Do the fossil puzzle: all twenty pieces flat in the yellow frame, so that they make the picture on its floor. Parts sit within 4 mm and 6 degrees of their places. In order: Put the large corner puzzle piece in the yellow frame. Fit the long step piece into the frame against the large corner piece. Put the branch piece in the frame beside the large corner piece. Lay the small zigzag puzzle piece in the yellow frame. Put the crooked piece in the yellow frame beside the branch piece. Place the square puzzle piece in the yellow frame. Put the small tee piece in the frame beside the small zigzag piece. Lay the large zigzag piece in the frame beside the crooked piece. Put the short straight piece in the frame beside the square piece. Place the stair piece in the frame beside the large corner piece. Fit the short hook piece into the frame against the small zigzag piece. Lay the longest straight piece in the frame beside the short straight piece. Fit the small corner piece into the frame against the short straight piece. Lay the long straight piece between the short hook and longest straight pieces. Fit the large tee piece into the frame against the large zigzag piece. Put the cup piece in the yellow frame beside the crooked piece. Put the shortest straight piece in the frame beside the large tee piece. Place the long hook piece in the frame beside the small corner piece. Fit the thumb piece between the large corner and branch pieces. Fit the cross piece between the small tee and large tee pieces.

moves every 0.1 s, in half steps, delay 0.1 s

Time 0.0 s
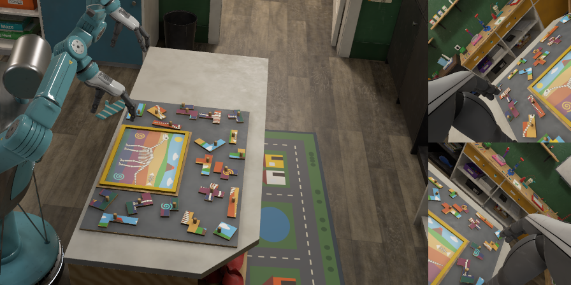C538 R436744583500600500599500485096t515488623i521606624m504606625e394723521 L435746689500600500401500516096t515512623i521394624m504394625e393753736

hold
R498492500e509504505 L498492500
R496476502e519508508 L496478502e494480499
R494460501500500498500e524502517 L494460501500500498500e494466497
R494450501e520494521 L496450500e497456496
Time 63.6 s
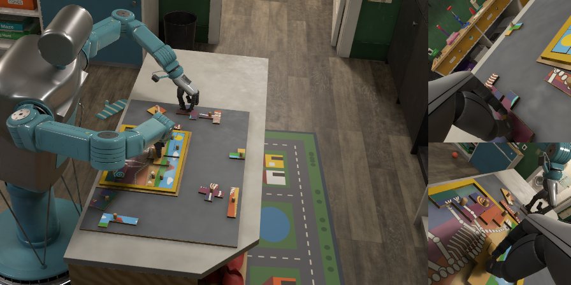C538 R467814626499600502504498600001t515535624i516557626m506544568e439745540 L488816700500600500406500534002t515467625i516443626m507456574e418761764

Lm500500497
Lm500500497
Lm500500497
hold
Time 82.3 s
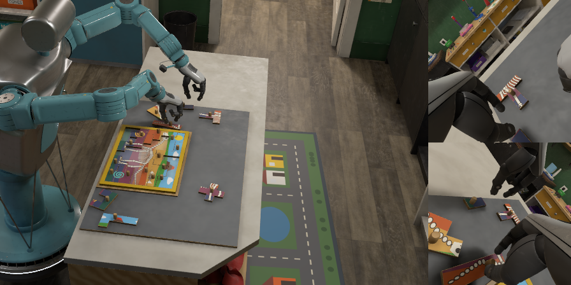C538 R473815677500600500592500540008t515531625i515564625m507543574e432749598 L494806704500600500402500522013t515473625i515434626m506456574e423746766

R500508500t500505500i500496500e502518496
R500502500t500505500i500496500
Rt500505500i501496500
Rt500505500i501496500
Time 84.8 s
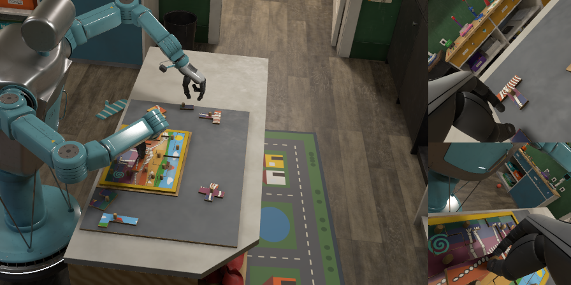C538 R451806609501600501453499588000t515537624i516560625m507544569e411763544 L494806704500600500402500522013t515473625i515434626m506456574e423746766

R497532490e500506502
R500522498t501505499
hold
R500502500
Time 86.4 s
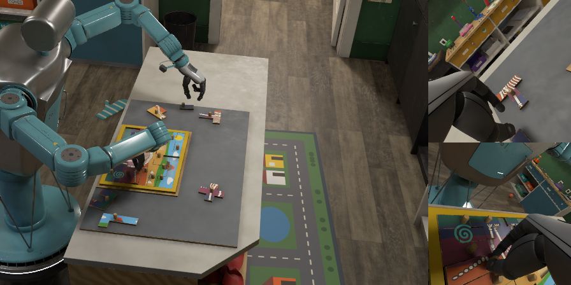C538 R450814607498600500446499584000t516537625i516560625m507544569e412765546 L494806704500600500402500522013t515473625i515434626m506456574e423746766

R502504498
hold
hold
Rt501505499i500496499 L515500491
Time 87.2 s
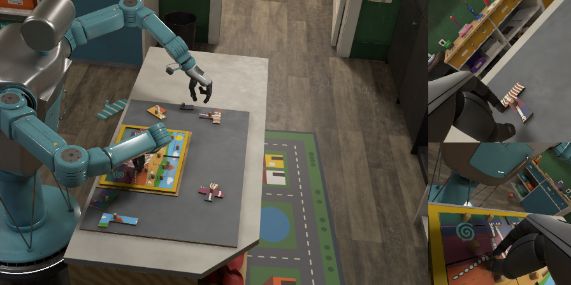C538 R450815606498600500446499584002t516536625i516561626m507544569e412765546 L503806699500600500402500522013t515473625i515434626m506456574e430747757

R498460496500498500500t500497500i500502500 L548522473
R483458471500478500500t500496500i500504500 L527528485
R466470443502456498500t500492500i500506500m500500502e486482483 L510526495500502498500e507506489
R451484412502432498500i500504500m500499503e475486474 L500516500
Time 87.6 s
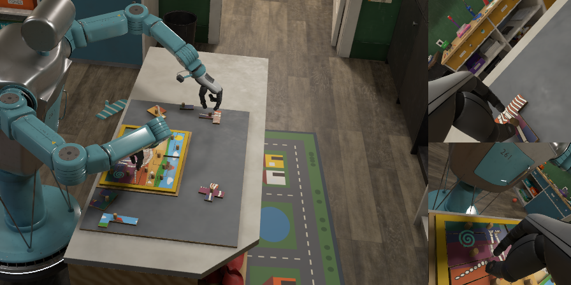C538 R447807600499600500433499574008t515532625i516565626m507544569e411762543 L510811695500600500403500522013t515473625i515434626m506456574e434750751

R440496395500418500500m500499503e471492471
R440500395500416500500i499500500m499500502e467486469
R447502405500422500500m499500502e465472469
R454508420498436500500e465466473
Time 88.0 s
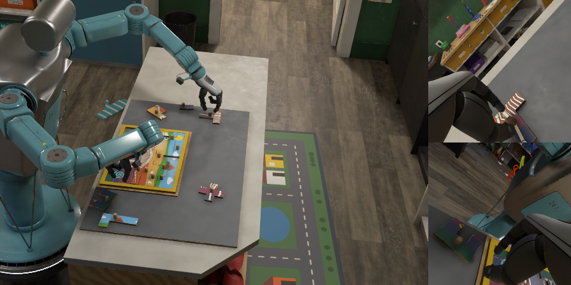C538 R435807579500600501403500526013t515527625i515567626m506543572e403758537 L510812695500600500403500523013t515473625i515434626m506456574e434749751

R464516437498450500500m500501502e472470479
R480524462500470500500e485480489
R492526485500488500500e494488497
R498518496e504494504
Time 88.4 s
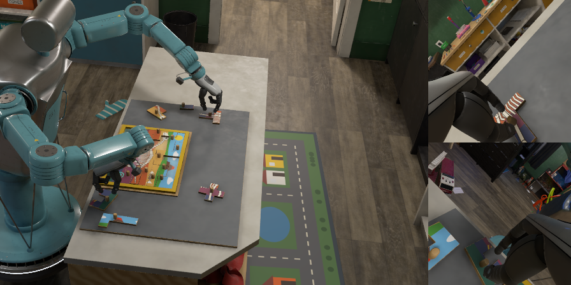C538 R430811570500600501400500502013t515527625i515567626m506544574e399754534 L510812695500600500403500523013t515473625i515434626m506456574e434749751

hold
hold
hold
L502506500
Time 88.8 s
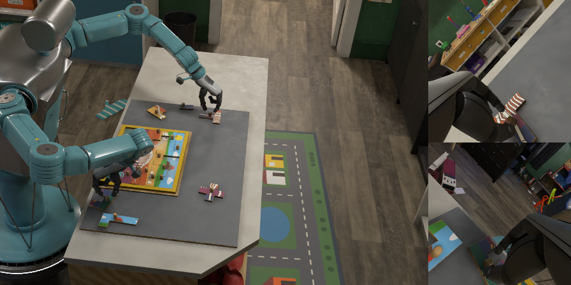C538 R430812570500600500400500501013t515527625i515567626m506544574e399754534 L510812695500600500403500523013t515473625i515434626m506456574e434750751

L504514502t500496500i500504500
L504518500t500494500i500506500
L502516500t500494500i500506500
L500512500t500494500i500507500
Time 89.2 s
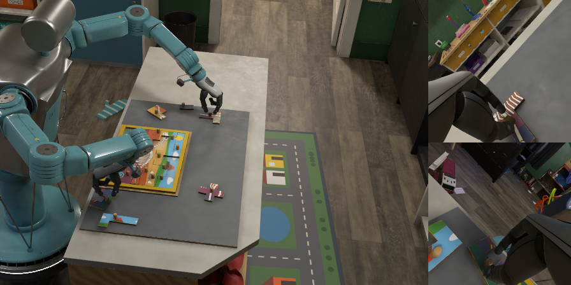C538 R430812570500600500400500502013t515527625i515567626m506544574e399754534 L510815695500600500403500523006t515469625i515438626m506456574e435751750

L500508500t500495500i501506500
L500504500t500495500i501507500
Lt501498499i501504499
Lt501496498i501505498m500500498
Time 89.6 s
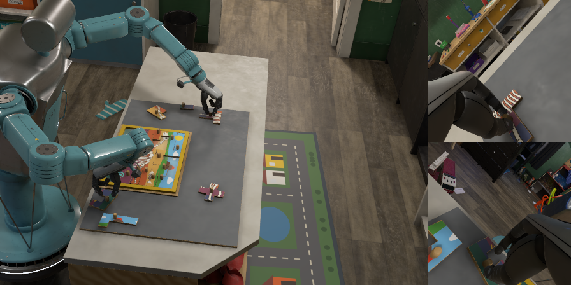C538 R430812570500600500400500502013t515527625i515567626m506544574e399754534 L510816695500600500403501523001t515466625i516442627m506456574e435752750

Lm500500497
Lm500500497
Lm500500497
L500496500
L500480500m500500497
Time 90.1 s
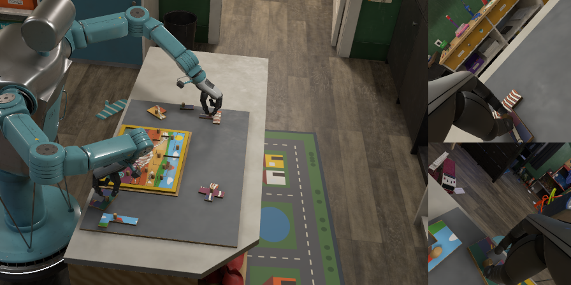C538 R430812570500600500400500502013t515527625i515567626m506544574e399754534 L510816695500600500403500523001t515466624i516443626m506456571e435752750

L496460496
L480446482
L460446464
L438462440e497468494
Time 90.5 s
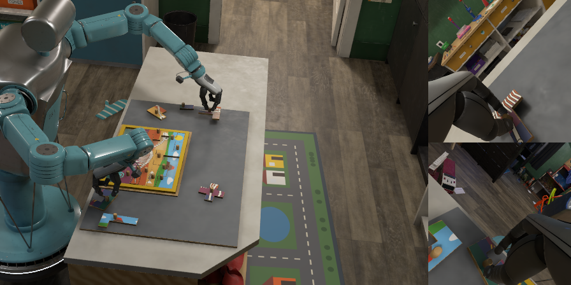C538 R430812570500600500400500502013t515527625i515567626m506544574e399754534 L508808693500600500403501523001t515466624i516443626m506456568e434747751

L418482421e502470484
L407496412502500502500e509478473
L405502413e514484462
L407500412e516486456
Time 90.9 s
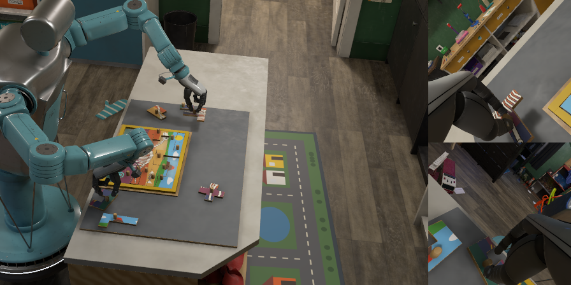C538 R430812570500600500400500502013t515527625i515567626m506544574e399754534 L490804676500600500403500523001t515466624i516443626m506456568e435742746

L405498413e517486448
L405500411e520490436
L407502410e519488424
L409502412e516488416
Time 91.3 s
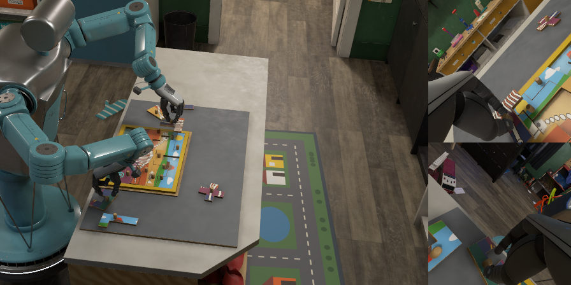C538 R430812570500600500400500502013t515527625i515567626m506544574e399754534 L470804657500600501403500523001t515466624i516443626m506456568e439739732

L410500416e512490412
L418502425e506492415
L431506434
L451518452
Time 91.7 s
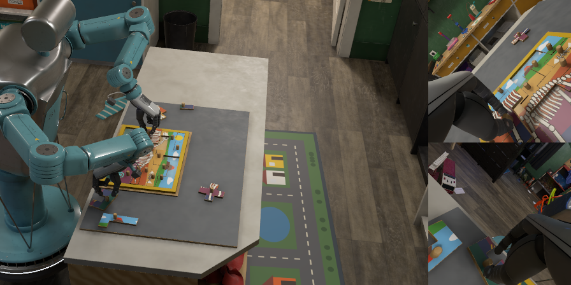C538 R430812570500600500400500502013t515527625i515567626m506544574e399754534 L452804641500600501403500523001t515466624i516443626m506456568e441738714

L469534473
L487536489
L496528496498502500500
L500516500
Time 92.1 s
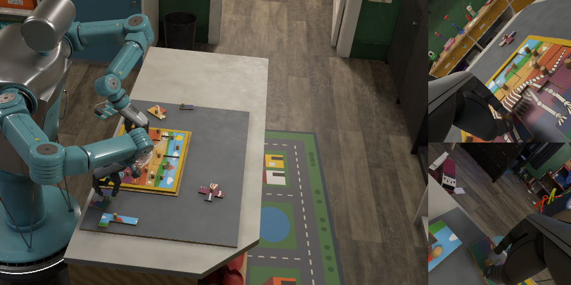C538 R430812570500600500400500502013t515527625i515567626m506544574e399754534 L446810635500600501403500523001t515466624i516443626m506456568e441742709

hold
hold
L500500500
R500502500
R500508502 L500502500502500498500
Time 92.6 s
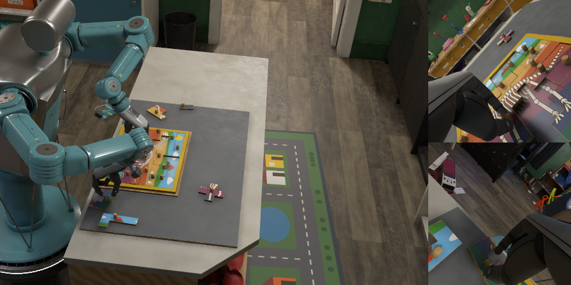C538 R430812570500600500400500502013t515527625i515567626m506544574e399754534 L446812635500600500403500523001t515466624i516443626m506456568e442743709

R500514502t500505500i500496500 L498506498504500496500
R500516502t500507500i501494500 L498508498
R500516500t500507500i501493500 L500508500
R500512500t500507499i501493499 L500508502
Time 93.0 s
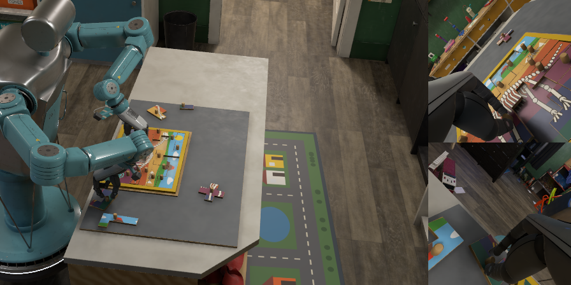C538 R430815571500600500400500502005t516533625i516562626m506544574e400755534 L446813635502600502403501523001t515466624i516443626m506456568e442743707

R500508500t499506500i500494500 L500508500
R500504500i500498500 L500508500
Rt500504498i500496498m500500499 L500506502
Rt501504498m500500497 L500502504
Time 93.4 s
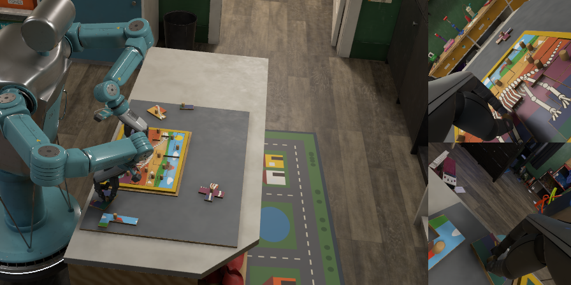C538 R430816571500600500400500502001t515536625i516559626m506544574e400755534 L446815635502600501403501523001t515466624i516443626m506456568e442744707

hold
Rm500500497 L500500502
Rm500500497
hold
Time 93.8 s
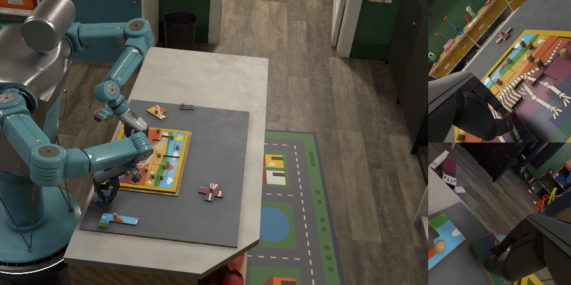C538 R430816571500600500400500502001t515536625i516559625m506544570e400755534 L446815636502600501403501523001t515466624i516443626m506456568e442744708

hold
R500478500 L500502500t500498499i500502499
R500456504500504500500 Lt501500500i500501500
R500444522500520500500 L500500500t500501500i500499500
R502444544500542500500 L500496500t500502500i500498500
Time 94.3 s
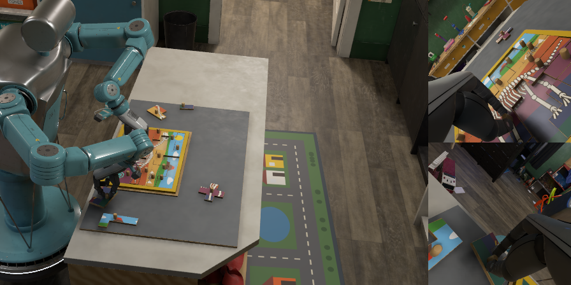C538 R430810571500600500400500505001t515536625i516559625m506544569e399753534 L446815636502600501403501523002t515467624i516442626m506456568e442744708

R505464570500564502500e505482506 L500480500t500502500i500497500e496480498
R506486588500580502500e502492502 L502462504500502500500t500503500i500497500
R505498594500588500500e496500496 L510460521500516500500t500506500i499492500m500500502
R505500596500590500500e487498491 L522468544500536500500t500504500
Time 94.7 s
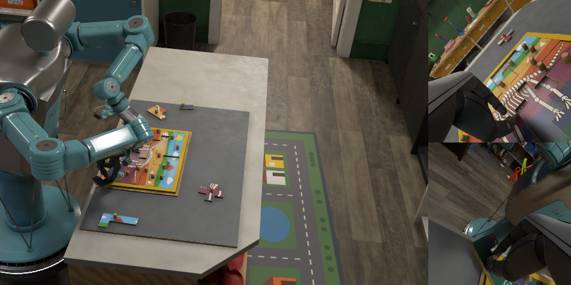C538 R431804587500600499414500551001t515536625i516559625m506544569e400751534 L447810637502600501403501525007t515469624i516440626m506456568e441740712

R505498598502592500500e485494491 L537482573502560502500m500500502
R503500596502590500500e485492491 L545494592502574502500m500500502
R504502586502580500500 L545502592500574502500m500500502e462504644
R503502576502570498500 L540502581500568502500m500500502e457496615
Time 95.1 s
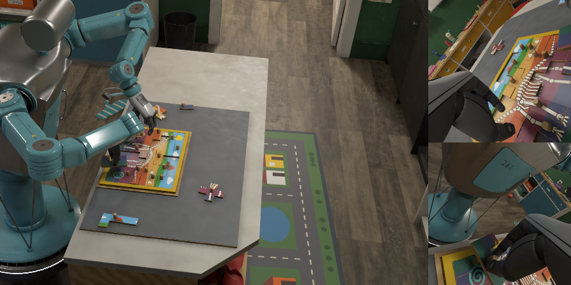C538 R432804607499600499462501593001t515536625i516559625m506544569e398749533 L454807653502600502423500564013t515473624i515433626m506456571e436738742

R505502568502566498500 L537500573500562502500m500500502
R504500564502560498500e509468511 L537498569500556502500m500500502
R504500560502556500500e516458521 L536498565500554500500
R502500558502554500500 L534498561502554500500e484554544
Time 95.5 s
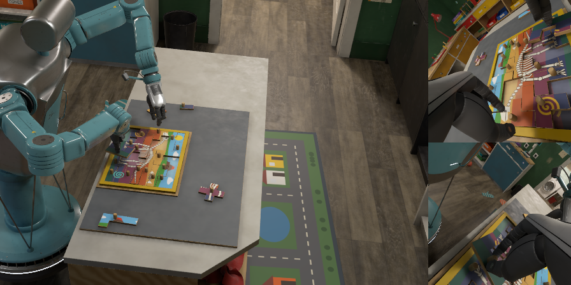C538 R433804621500600499508501600001t515536625i516559625m506544569e400743536 L462807668501600501457499590013t515473624i515433626m506456573e429740757

R502500558502556498500 L532500561502554500500e491570533
R502502560500556500500e540470544 L530504565500554502500e496564520
R502502560500556500500e551502547 L533500567500556502500
R503502568500564500500e568530560 L535500573502562500500
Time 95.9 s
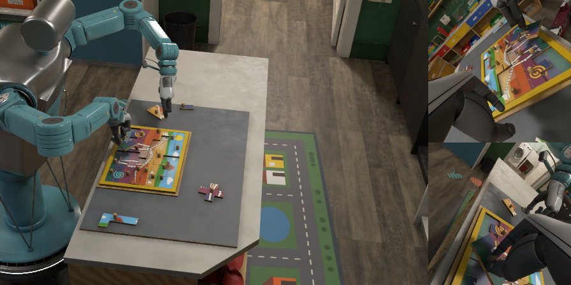C538 R433804633500600499546502589001t515536625i516559625m506544569e409737545 L469807681500600501495499600013t515473624i515433626m506456574e428753762

R505498578502574500500e581530591 L542500580502570500500
R506498584504578498500e580508621 L542502584500572500500
R506500580504576498500 L542502580500568500500
R504510564502562498500 L535504569500560500500
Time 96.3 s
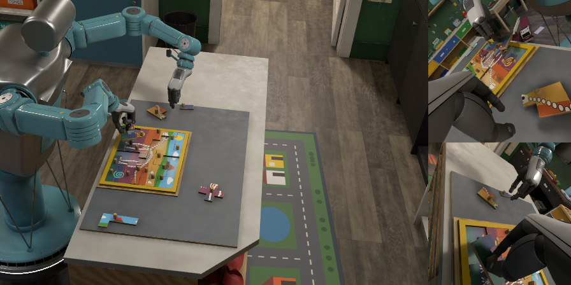C538 R434804650500600499584501554001t515536625i516559625m506544569e425740569 L478807699500600500542500591013t515473624i515433626m506456574e433756755

R502528540500542500500 L527516556502548500500
R502538520500522500500 L520524536504532500500
R499534508 L510526517504516500500
R500524502 L502520504
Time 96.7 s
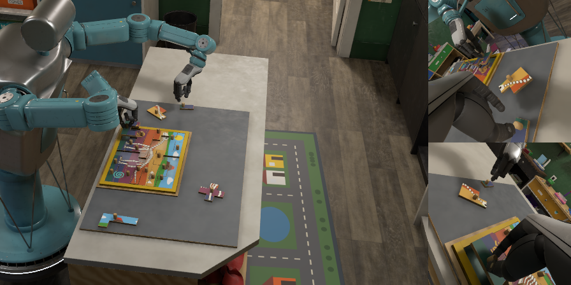C538 R435810657500600500595500530001t515536625i516559625m506544569e429744581 L483810709500600499567501574013t515473624i515433626m506456574e437759746

hold
hold
R498500498
hold
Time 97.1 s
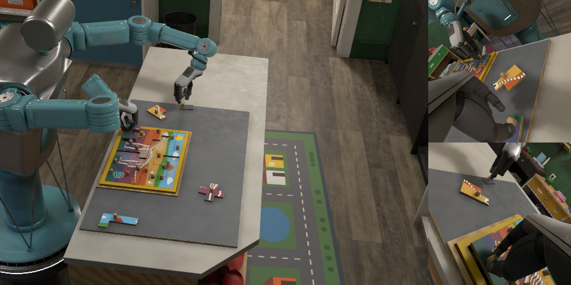C538 R435812658500600500595500530001t515536625i516559625m506544569e429745581 L483812709500600500568500573013t515473624i515433626m506456574e437759746

hold
hold
L502500498
hold
hold
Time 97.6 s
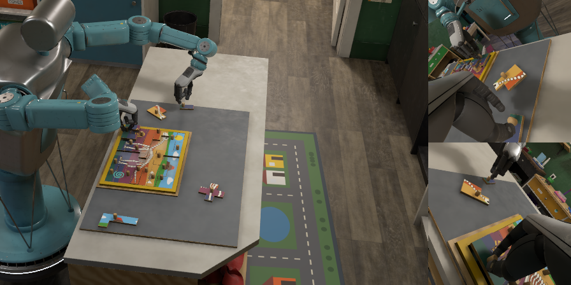C538 R434812657500600500595500530001t515536625i516559625m506544569e429745581 L483812709500600500568500573013t515473624i515433626m506456574e437759746

hold
R500504500 L500508500
R500506498500502498500 L500516498t500498500i500504499
R500508500 L500520498t500495500i500507499
R498508500 L500518500i500506500
